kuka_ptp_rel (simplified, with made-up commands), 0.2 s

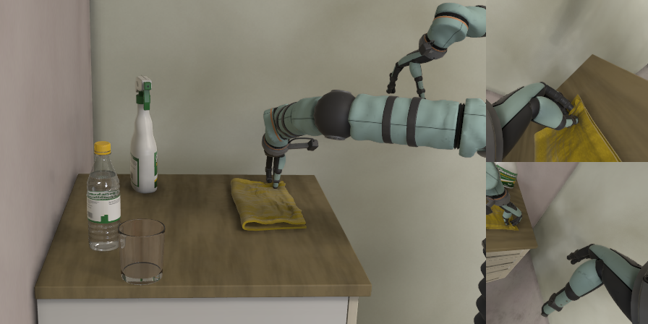R joints 113 40 -75 98 -139 105 -129, 503 11 246, 0 0 -100, 100 0 0, 81, tips 13 -10 103, 18 89 104, 3 90 105. L joints 84 54 -91 62 116 -39 3, 671 259 18, 1 -1 -100, -89 45 -2, 5, tips 13 -30 105, 18 -49 105, 3 -45 106. Torso joints 255. Camera -690 1369 627, 76 -57 -30, -59 -81 3

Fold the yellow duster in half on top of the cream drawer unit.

L: PTP_REL {A1 -0.02, A2 -0.11, A3 0.04, A4 -0.15, A5 0.02, A6 -0.04, A7 -0.04}
L: GRIP(0.0)
L: SET_thumb({thumb_x 0.0, thumb_y -3.6, thumb_z -0.7})
L: SET_index({index_x 0.0, index_y 2.9, index_z 0.2})
L: SET_middle({middle_x -0.1, middle_y 3.5, middle_z -0.5})
